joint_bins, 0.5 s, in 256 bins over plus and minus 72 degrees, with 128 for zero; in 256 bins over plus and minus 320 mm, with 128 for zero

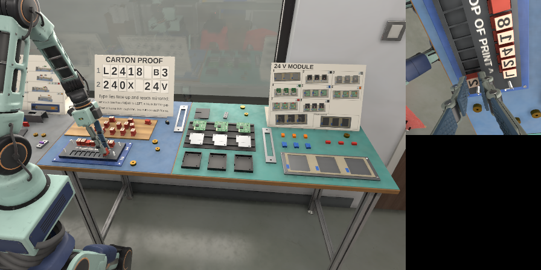R joints 17 26 18 127 -35 41 -61, 370 -76 51, -13 -24 -96, 99 -1 -13, 20. Torso joints 337. Base. Camera -456 -591 746, 80 10 -59, 11 -99 -2

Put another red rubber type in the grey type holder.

131 129 129 128 129 124 125 20 128 128 128 128
